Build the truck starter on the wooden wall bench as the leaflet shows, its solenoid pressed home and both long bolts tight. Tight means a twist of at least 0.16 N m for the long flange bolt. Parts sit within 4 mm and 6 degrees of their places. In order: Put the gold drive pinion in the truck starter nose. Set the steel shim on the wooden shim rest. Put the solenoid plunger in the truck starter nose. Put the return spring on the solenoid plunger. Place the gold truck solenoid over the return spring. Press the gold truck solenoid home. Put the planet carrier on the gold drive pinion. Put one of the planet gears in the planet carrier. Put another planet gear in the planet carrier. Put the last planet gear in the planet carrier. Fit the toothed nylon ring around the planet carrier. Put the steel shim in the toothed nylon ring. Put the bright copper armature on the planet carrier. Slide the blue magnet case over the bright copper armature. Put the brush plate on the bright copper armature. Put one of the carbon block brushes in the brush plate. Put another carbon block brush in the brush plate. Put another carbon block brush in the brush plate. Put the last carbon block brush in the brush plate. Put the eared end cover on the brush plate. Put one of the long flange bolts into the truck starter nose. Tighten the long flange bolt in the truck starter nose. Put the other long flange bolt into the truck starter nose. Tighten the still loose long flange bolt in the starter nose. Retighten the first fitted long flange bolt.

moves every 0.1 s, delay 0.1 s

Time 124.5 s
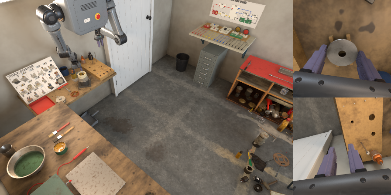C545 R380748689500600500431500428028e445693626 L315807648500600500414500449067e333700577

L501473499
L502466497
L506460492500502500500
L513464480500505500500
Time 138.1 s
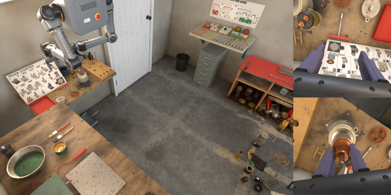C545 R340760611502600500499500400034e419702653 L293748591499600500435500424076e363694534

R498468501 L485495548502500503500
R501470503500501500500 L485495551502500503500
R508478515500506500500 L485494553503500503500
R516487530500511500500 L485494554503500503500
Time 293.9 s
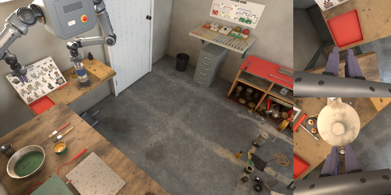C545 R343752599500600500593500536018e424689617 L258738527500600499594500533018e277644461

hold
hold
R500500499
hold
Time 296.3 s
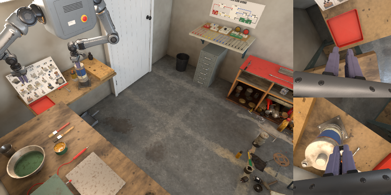C545 R343753599501600500493500400009e429687621 L258738527500600499594500533018e277644461

R498499501500553501500
R498499501500553501500
R498499501500553500500
R498499501500553500500
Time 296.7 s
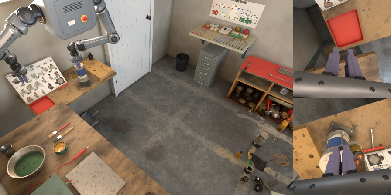C545 R343753599501600500416500445009e429687623 L258738527500600499594500533018e277644461

R499499501501554500500
R499499501501554500500
R499499501501553500500
R499499501501553500500
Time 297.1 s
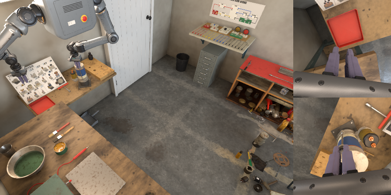C545 R343753599501600500401501514009e427687624 L258738527500600499594500533018e277644461

R499499501501553500500
R500499501501553501500
R500499501500554501500
R500499501500554500500
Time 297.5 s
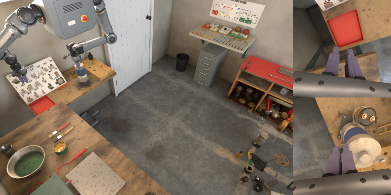C545 R343753599500600500442500582009e423688624 L258738527500600499594500533018e277644461

R500499501500553500500
R500499501500553500500e491501501
R500499501500553500500e494501503
R500499500500550500500e493501503
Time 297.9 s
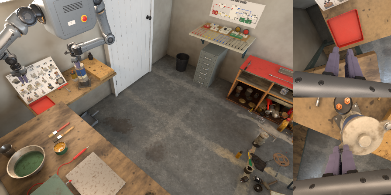C545 R343753599500600500531500595009e418690623 L258738527500600499594500533018e277644461

R500499500500530500500
R500499500500510500500
hold
hold
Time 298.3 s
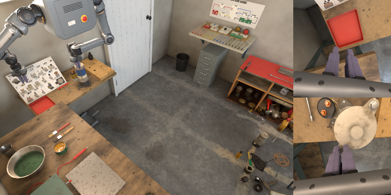C545 R343753599500600500555500583009e417690623 L258738527500600499594500533018e277644461

hold
hold
R500498500
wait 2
R500498500500500500510
R500498500500500500509
hold
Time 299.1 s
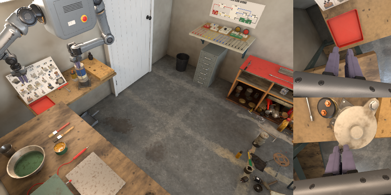C545 R343753599500600500555500584016e416690623 L258738527500600499594500533018e277644461

hold
R500500502500496500500
R500500501500478500500
R500500500500458500500
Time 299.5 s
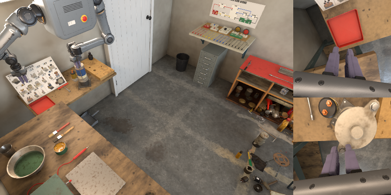C545 R343752599500600500549500587018e416690624 L258738527500600499594500533018e277644461

R500500500500449500500
R500500499500448500500
R500500500500448500500
R501500500500448500500
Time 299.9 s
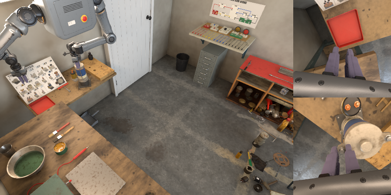C545 R343753599500600500474500597018e421689625 L258738527500600499594500533018e277644461

R501500500500448500500
R500500500499448500500
R499500500499448500500
R500500499500448500500
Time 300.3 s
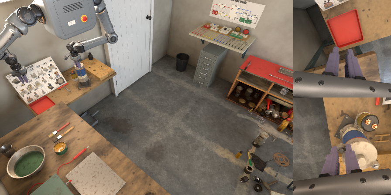C545 R343753599500600500408500540018e426688624 L258738527500600499594500533018e277644461

R500500500500447500500
R500500500499447500500
R500500500499448500500
R500499500500448500500
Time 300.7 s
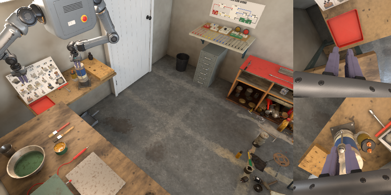C545 R343753599500600500405500470018e428687624 L258738527500600499594500533018e277644461

R500499500500448500500
R500500500500448500500
R500500500500448500500
R500500500500448500500
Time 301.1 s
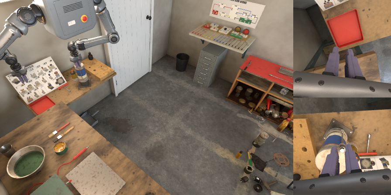C545 R343752599500600501464501407018e430687623 L258738527500600499594500533018e277644461

R500500499499447499500
R500500499499448499500
R500500500500448500500
R500500501500448500500
